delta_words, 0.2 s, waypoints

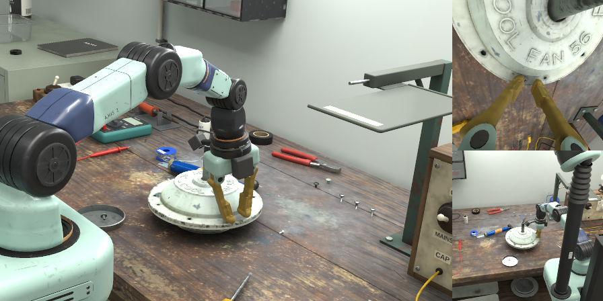R 55 534 1125, 15 99 9, 84 -17 51, 16. Camera 599, 2 35 94, 100 -7 0

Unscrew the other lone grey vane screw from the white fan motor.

R right 9 down 3 near 3 tipaway 0
